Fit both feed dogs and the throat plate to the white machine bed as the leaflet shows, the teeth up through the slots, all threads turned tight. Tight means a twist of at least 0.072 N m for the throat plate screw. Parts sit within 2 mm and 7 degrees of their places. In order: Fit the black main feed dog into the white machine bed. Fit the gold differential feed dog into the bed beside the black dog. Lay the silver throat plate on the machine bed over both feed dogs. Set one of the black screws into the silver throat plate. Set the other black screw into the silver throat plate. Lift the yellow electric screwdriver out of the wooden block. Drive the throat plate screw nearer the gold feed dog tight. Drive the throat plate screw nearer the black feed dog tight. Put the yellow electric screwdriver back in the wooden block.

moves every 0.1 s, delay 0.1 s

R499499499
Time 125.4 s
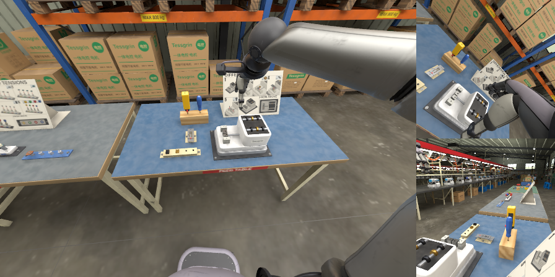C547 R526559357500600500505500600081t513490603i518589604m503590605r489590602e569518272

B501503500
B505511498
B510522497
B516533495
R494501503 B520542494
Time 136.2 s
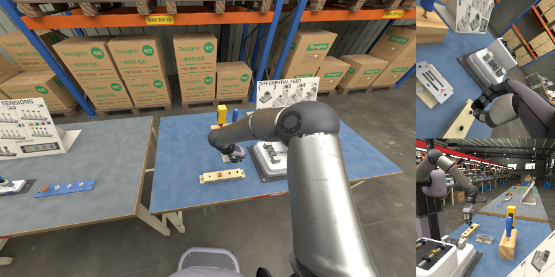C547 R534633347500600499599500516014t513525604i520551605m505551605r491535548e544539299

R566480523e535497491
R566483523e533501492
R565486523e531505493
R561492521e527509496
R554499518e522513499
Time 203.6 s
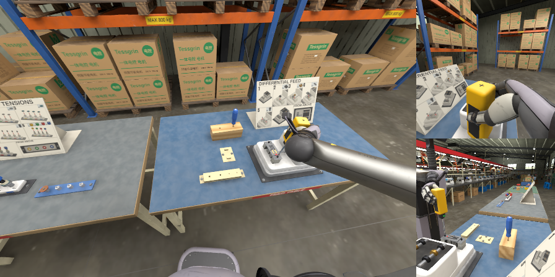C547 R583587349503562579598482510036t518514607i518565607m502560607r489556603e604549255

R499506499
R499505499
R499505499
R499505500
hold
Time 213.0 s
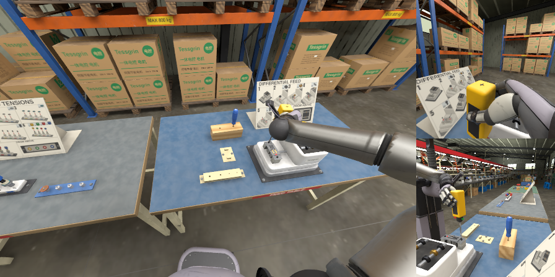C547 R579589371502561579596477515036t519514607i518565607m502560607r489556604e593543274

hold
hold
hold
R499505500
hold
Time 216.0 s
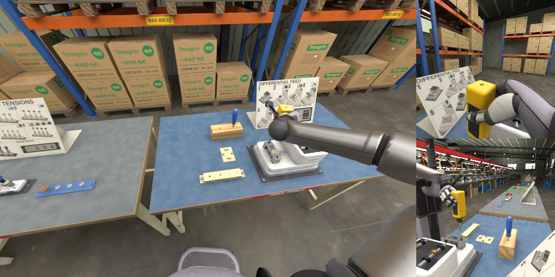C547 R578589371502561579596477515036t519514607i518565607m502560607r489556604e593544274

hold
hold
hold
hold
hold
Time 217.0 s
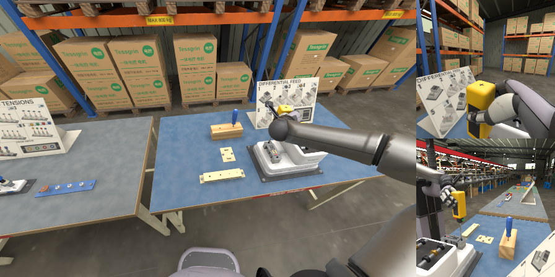C547 R578590371501561579596477516036t518514607i519565607m502560607r489556604e593544274

hold
hold
hold
R501502498
R501500498499502500500
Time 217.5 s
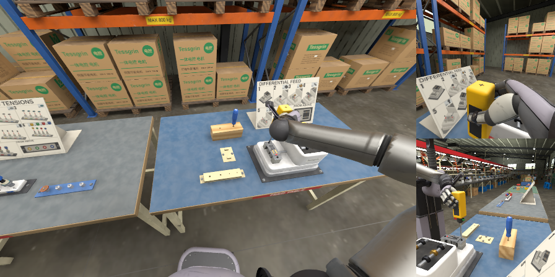C547 R578590371500561579596478517036t517514607i519565607m503561607r489558604e593544274

R501499499499500500500
R501499499499497500500
R501499499500493500500
R502499499500491499500
R501498499500492499500
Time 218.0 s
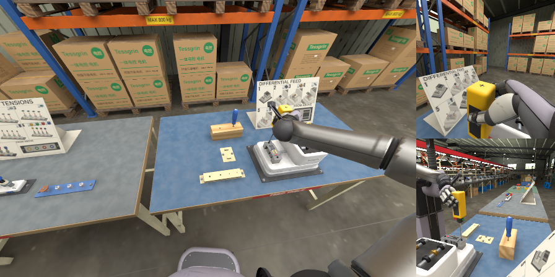C547 R578589371495562579595478523036t517514607i519565607m502561607r489557604e595544271

R500497499500494499500
R499495500500497500500
R498492500
R495487501
R489483504
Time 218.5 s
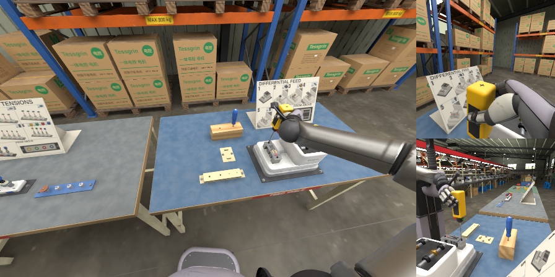C547 R578588371490562578593478530036t518514607i518565607m502560607r488556604e596545268

R474485512500499500500
R460489521
R448493527500498500500
R443494531
R441494531500498500500
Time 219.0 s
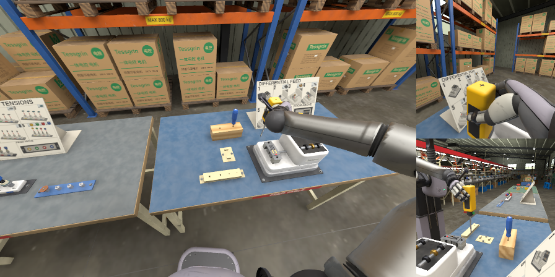C547 R566584378489562578593478531036t518514607i518565607m502560607r488556604e589541276

R441495530
R441495530500498500500
R441496531
R442497533500498500500e451511532
R443499535500498500500
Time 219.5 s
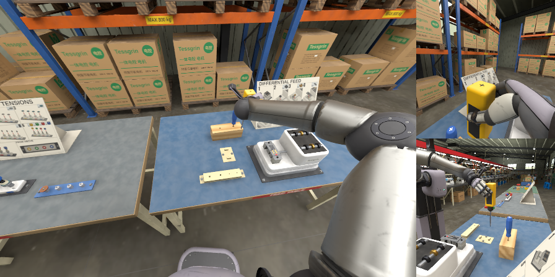C547 R542583392487562577592478533036t518514607i518565607m502560607r488556604e570539291

R445502536500498500500
R447506536501498500500
R456515530501498500500
R466524523501498500500
R480527513
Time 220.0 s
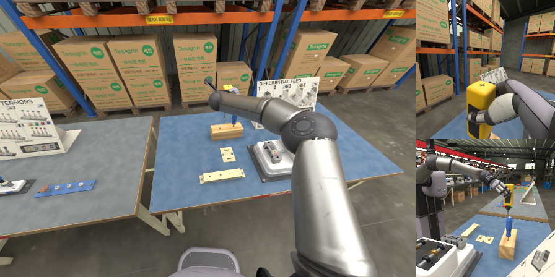C547 R522586406485562577591478535036t518514607i518565607m502560607r488556604e549547302

R491525506500499499500
R497517501500499499500
R500511499
hold
hold
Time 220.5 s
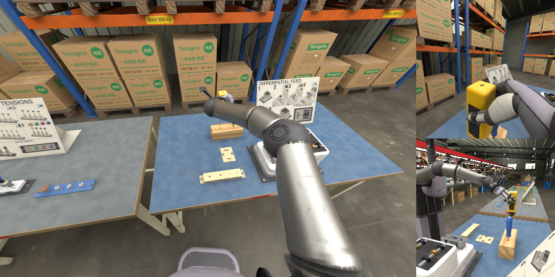C547 R518595409485562577590478536036t518514607i518565607m502560607r488556604e542554305

hold
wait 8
R500502497
R500507497
R500511497
R499511498
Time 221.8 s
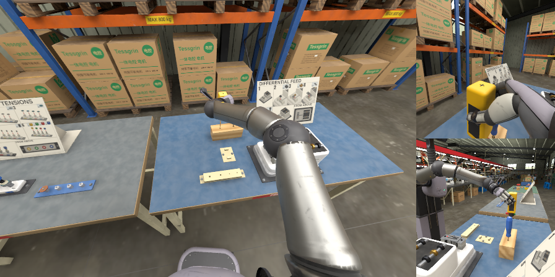C547 R518596409485562577590478536036t518514607i518565607m502560607r488556604e542555305

R499509498
R499506498
hold
hold
hold
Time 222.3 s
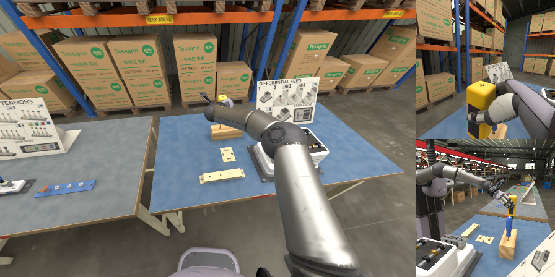C547 R518601408485562577590478536036t518514607i518565607m502560607r488556604e542557306

hold
R500506499e503508501
R500514499e501512502
R500524498
R499529498
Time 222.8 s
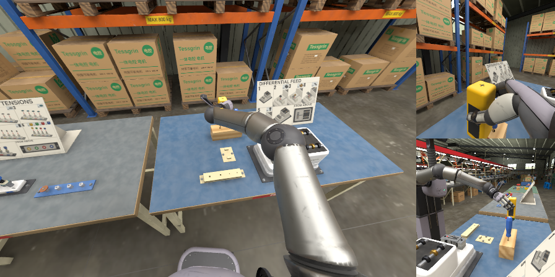C547 R518604408485563577590478536036t518514607i518565607m502560607r488556604e542558306

R498528498
R499522498
R499514498
R500507498
R500502498
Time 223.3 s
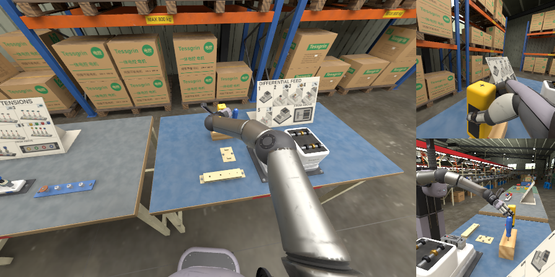C547 R518614408485563577590478536036t518514607i518565607m502560607r488556604e541564307

hold
hold
hold
R499499499t495508498i500492499m501490496r501492497
R499498498t498503500i500497500m500496499r500497499
R500494492t501500500i500501500m500501500r500501500
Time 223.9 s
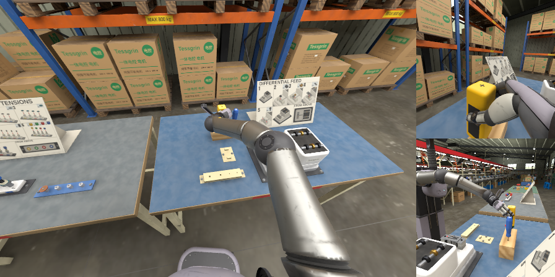C547 R518614408485562577590478536037t517512607i518564606m502559606r488555603e541565307

R502487485t501501500i500504500m500504501r500504500
R505477473t501500500i500505500m500505500r500505500
R507471464t501498500i500506500m500505500r500505500
R507469461t498493498i500509499m500510499r501510499
R507471463t496488497i500514498m501515498r501517499e528467486
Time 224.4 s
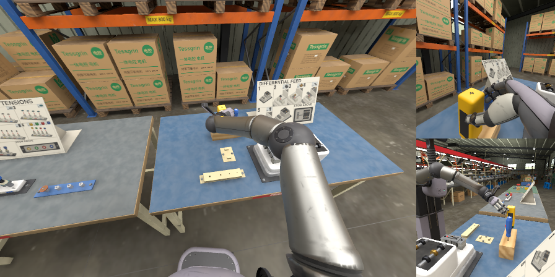C547 R520609402485562577590477536044t518510607i518569607m502564607r488560603e546557305

R505476469t496490498i500510499r501515499e523475488
R504481476t497495499i500504499m501507499r500511499
R502487484t498499500i500498500
R500492491r500502500
R499497495t499501500
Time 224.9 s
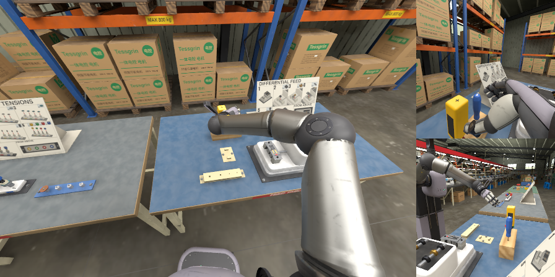C547 R522599390485562577590478536066t514500605i518579605m503578605r489578602e555546301

hold
Rm500499500
hold
hold
hold
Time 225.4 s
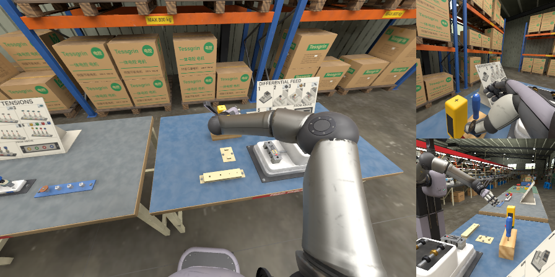C547 R522599389485562577590478536065t513501605i518578605m503578605r489578602e556546300

hold
hold
hold
